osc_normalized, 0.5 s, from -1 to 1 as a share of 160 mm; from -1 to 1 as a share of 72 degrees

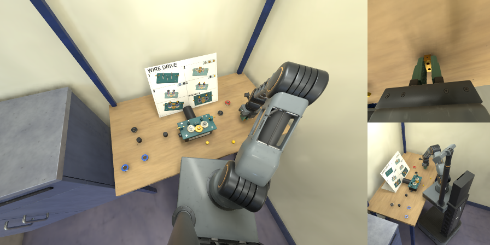R 482 -172 22, 0 0 -100, 25 -97 0, 14. Base. Head 5 60. Camera 7 172 716, 50 4 -86, 8 -100 0

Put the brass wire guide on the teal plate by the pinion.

[-0.076, 0.210, 0.311, 0.006, 0.000, -0.190, 0.83, 0.000, 0.000, 0.000, 0.000, 0.000]
